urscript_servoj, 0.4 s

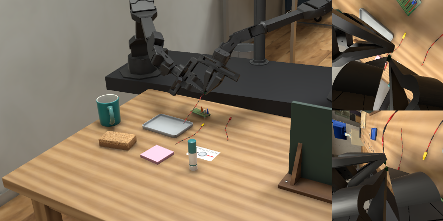R joints 39 35 75 66 47 153, 450 21 113, 0 86 -51, 45 -46 -76, 4. L joints 51 26 78 -21 40 72, 474 39 127, 56 -32 -77, -3 91 -40, 6. Camera 1861 679 791, -78 -45 -43, -47 88 -7
servoj([0.6807, 0.6114, 1.3130, 1.1546, 0.8179, 2.6768]) # right
rq_move(241) # right
servoj([0.8839, 0.4456, 1.3673, -0.3634, 0.6991, 1.2493]) # left
rq_move(233) # left

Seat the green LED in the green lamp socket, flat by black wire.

servoj([0.6809, 0.6115, 1.3130, 1.1609, 0.8091, 2.6684]) # right
rq_move(255) # right
servoj([0.8841, 0.4455, 1.3672, -0.3715, 0.6991, 1.2492]) # left
rq_move(255) # left
